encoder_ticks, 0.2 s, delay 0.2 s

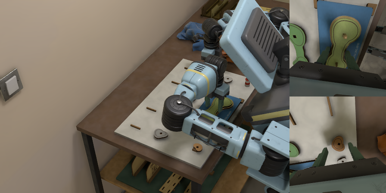R joints 136 46 -92 98 -82 94 -129, 543 -247 880, 0 0 -100, 3 -100 0, 65. L joints 136 10 -91 104 101 -89 -3, 420 -30 867, 0 0 -100, -99 11 0, 50. Torso joints 280. Base. Camera -135 1171 2027, 46 -61 -64, -83 -55 -8
3590,2574,1001,3168,1116,3121,576,65,3594,2159,1016,3230,3195,1040,2018,50,280,0,0,2048

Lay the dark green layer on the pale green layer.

3588,2574,1000,3168,1116,3120,576,65,3614,2159,1022,3039,3213,994,1868,50,281,0,0,2048
